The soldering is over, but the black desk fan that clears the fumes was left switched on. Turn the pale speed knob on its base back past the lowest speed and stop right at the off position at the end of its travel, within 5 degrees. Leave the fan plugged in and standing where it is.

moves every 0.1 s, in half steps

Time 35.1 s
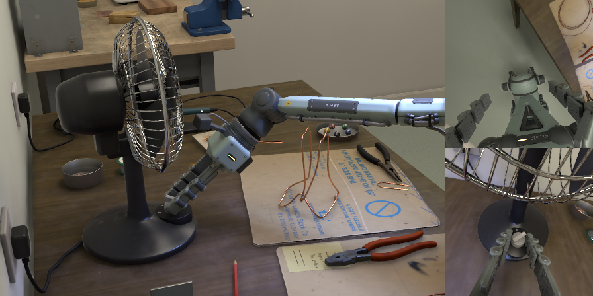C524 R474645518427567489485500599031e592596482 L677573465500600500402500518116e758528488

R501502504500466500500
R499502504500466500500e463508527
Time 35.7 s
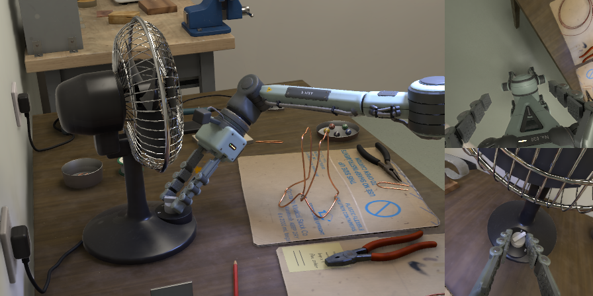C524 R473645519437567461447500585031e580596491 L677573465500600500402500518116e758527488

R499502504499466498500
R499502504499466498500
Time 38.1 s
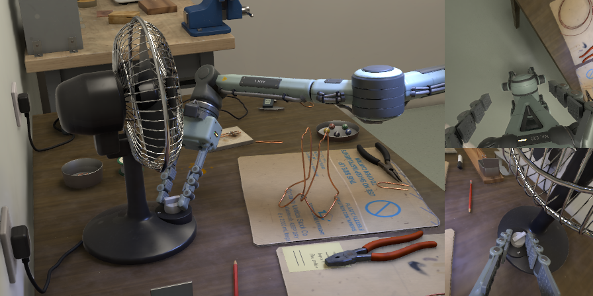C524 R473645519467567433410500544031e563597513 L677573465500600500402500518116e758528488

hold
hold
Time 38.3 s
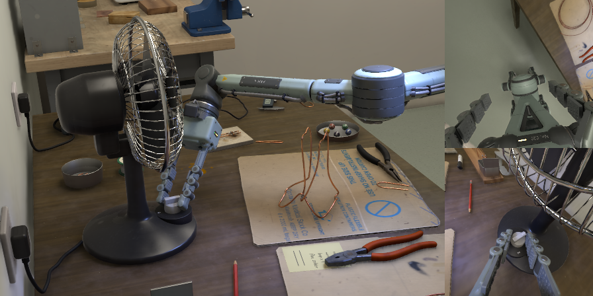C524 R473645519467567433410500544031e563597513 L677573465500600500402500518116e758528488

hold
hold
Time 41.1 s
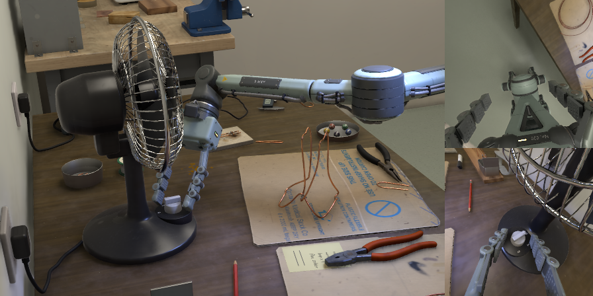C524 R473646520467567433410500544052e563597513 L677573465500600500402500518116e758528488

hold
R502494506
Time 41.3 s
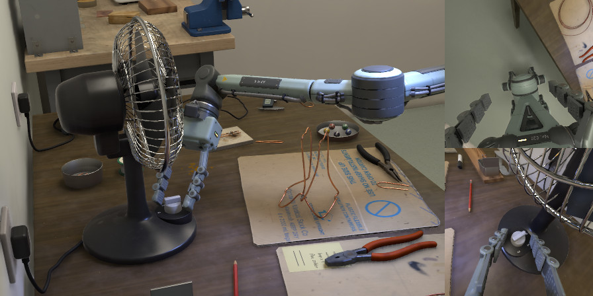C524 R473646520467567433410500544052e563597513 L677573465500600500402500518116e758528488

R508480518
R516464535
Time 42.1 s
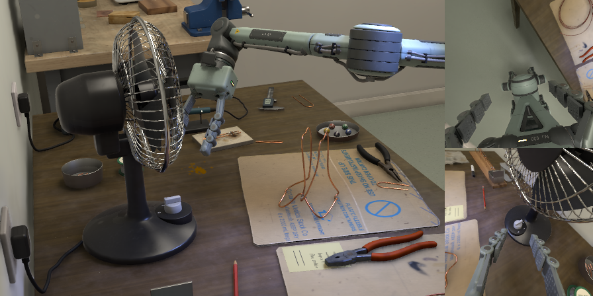C524 R482626539467567433410500544052e562579520 L677573465500600500402500518116e758528488

R506490511e501484508
hold
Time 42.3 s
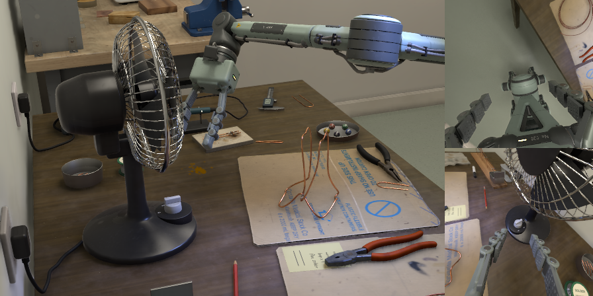C524 R483625541467567433410500544052e562577521 L677573465500600500402500518116e758528488

hold
hold
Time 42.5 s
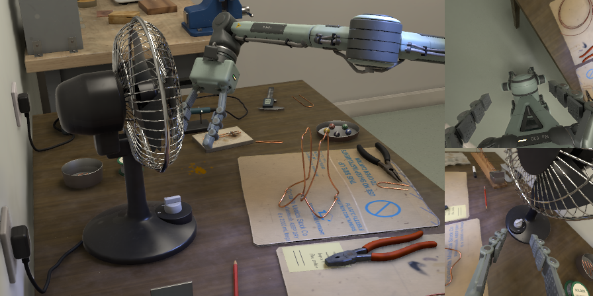C524 R483625541467567433410500544052e562577521 L677573465500600500402500518116e758528488

hold
hold
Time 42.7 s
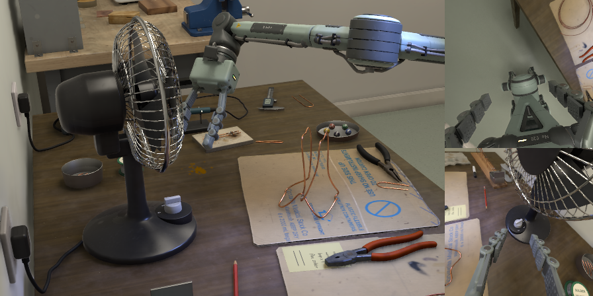C524 R483625541467567433410500544052e562577521 L677573465500600500402500518116e758528488

hold
hold
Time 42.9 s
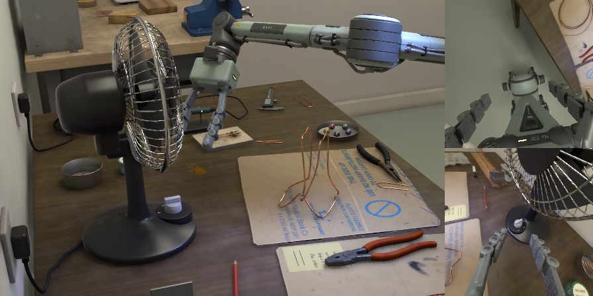C524 R483625541467567433410500544052e562577521 L677573465500600500402500518116e758528488

hold
hold
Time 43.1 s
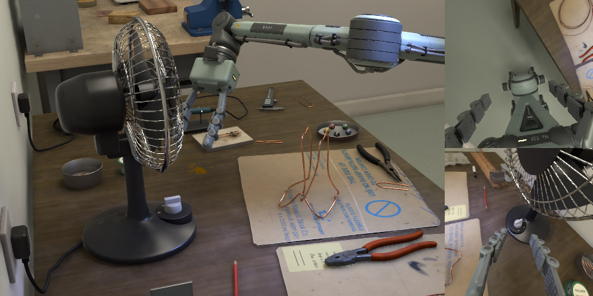C524 R483625541467567433410500544052e562577521 L677573465500600500402500518116e758528488

done
